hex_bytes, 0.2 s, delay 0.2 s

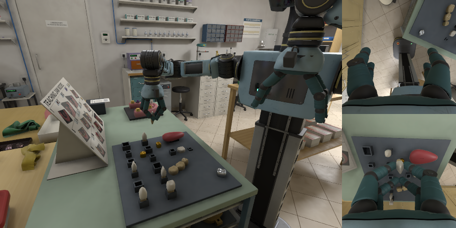R -71 275 660, 0 100 -1, 91 1 42, 10, tips 18 -11 131, 19 15 131, -19 7 129, -19 -7 129. L 275 139 392, 0 100 0, -69 0 72, 112, tips 19 66 131, 19 -66 131, -19 -66 131, -19 66 131. Base. Camera 418, 0 37 93, 100 0 0

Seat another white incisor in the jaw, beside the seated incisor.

A2A8DB8007FB7F07A6FFF800800800800800800800800800800800800800800800800800800000800800800800800800800800800800800800800800800
